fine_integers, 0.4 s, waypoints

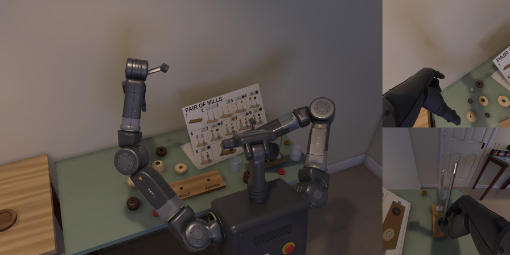R 422 -267 74, 44 -20 -88, -41 -91 0, 5, tips 15 32 124, 16 59 126, 7 45 66, -10 42 58, -22 41 53. L 574 254 409, 0 0 -100, -100 0 0, 72, tips 15 12 123, 16 -105 124, 6 -44 74, -10 -40 66, -21 -39 60. Base. Camera -531 452 1164, 73 -27 -63, -36 -93 -2
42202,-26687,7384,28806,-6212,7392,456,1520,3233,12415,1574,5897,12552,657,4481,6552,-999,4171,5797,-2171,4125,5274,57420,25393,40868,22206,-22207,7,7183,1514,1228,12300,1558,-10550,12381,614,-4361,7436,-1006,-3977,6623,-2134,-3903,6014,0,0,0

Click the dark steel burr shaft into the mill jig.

42581,-22674,10021,29878,-2872,7620,0,1629,4595,12013,1783,4539,12048,659,4491,6276,-1063,4233,5681,-2192,4129,5113,57450,25414,40842,22211,-22209,14,7178,1503,1201,12308,1573,-10565,12422,612,-4360,7426,-1014,-3978,6615,-2159,-3828,6052,-5,-11,1
